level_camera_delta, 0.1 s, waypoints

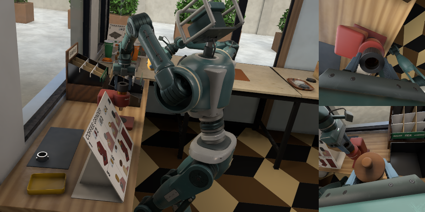R 5 488 1659, -74 64 -20, -27 0 96, 57. L -126 575 1487, 0 100 1, 99 0 13, 59. Base. Camera 794, 5 41 91, 99 -11 0

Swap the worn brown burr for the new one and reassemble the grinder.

R499500499501500500485 L499501499500502500486 B500500500
